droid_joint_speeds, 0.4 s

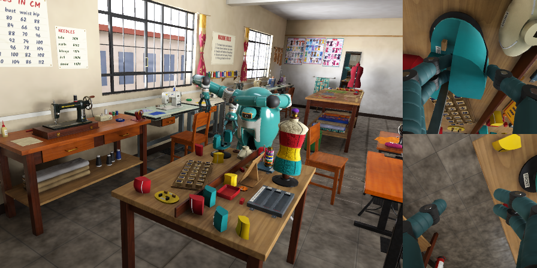R joints 88 108 -57 134 115 -92 -18, 292 -331 1074, 1 -1 -100, 37 93 0, 62, tips 0 -40 145, 12 39 146, -12 39 146. L joints 105 27 -79 106 83 -87 19, 385 -54 959, 21 3 -98, -13 99 0, 43, tips 0 30 145, 12 -28 147, -12 -32 147. Torso joints 473. Base. Camera 2203 740 1492, -84 -47 -27, -51 86 5

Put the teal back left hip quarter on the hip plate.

[0.00, 0.00, 0.00, 0.00, 0.00, 0.00, 0.00, 0.51, 0.000, 0.000, 0.000, 0.000, 0.000, 0.000, 0.000, 0.000, 0.000, 0.00, -0.06, -0.03, -0.07, -0.03, 0.00, -0.02, 0.78, 0.000, 0.000, 0.000, 0.000, 0.000, 0.000, 0.000, 0.000, 0.000, 0.000, 0.000, 0.000, 0.000]
